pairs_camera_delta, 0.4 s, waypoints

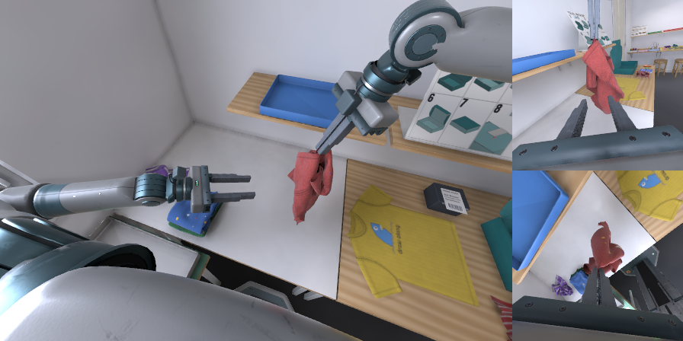R 170 -58 476, -24 52 82, 26 85 -46, 3. L -23 50 569, 93 1 37, 23 77 -59, 50. Base. Head 18 52. Camera 1593, 0 -61 -79

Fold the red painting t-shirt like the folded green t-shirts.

R: position x=+0 y=+0 z=+0 rotation rx=+0.0 ry=+0.0 rz=+0.1 grip=-3 | L: position x=+15 y=-9 z=+4 rotation rx=-0.1 ry=+0.9 rz=+5.2 grip=-6 | base forward=+0 left=+0 turn_left=+0.0
